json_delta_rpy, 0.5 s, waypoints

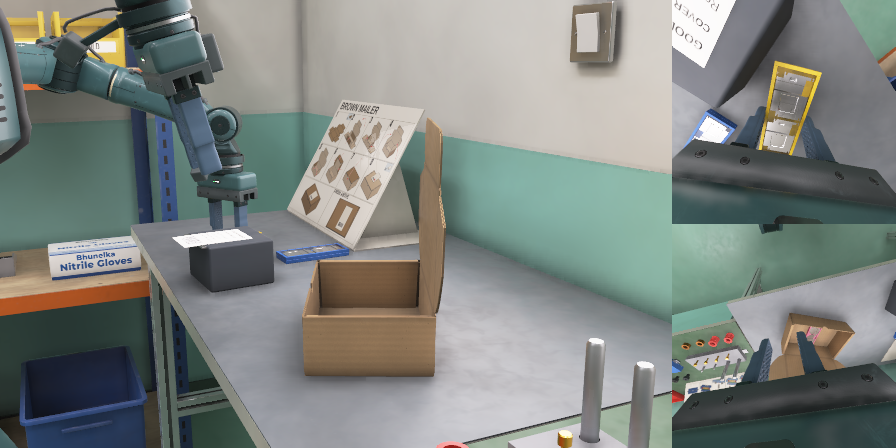R 327 -163 265, 27 2 -96, -2 100 2, 36. L 482 400 42, 0 0 -100, -52 85 0, 49. Base. Camera 182 -874 358, 37 90 -22, 93 -38 -1

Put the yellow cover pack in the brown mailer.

{"right": {"position": {"x": 0.1, "y": 0.2, "z": 0.2}}, "left": {"position": {"x": -2.1, "y": -50.1, "z": 103.4}, "rotation": {"roll": 0.4, "pitch": -0.3, "yaw": -10.3}, "grip": 0.32}, "base": {"forward": 0.1, "left": 0.0, "turn_left": 0.0}}
